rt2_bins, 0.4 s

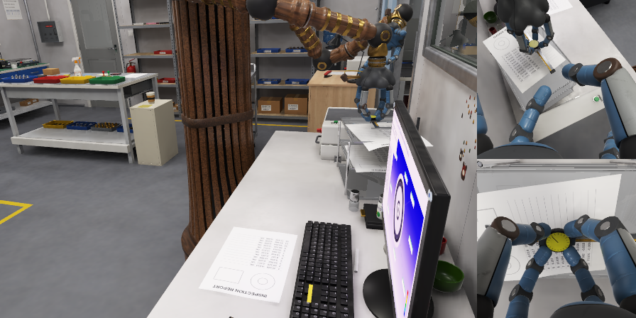R 660 286 282, 0 2 -100, -16 99 2, 32, tips 0 -24 178, 28 0 178, 0 28 179, -24 1 177. L 501 466 464, 29 -77 -57, -53 -63 57, 30, tips 0 25 179, 146 0 158, 0 -25 179, -146 0 158. Camera 1576 -743 642, -83 42 -37, 47 88 -4

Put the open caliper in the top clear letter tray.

0 127 137 109 125 131 127 232 128 128 128 128 128 128 128 128 128 128 128 128 128 128 129 128 128 128 216 128 128 128 128 128 128 128 128 128 128 128 128
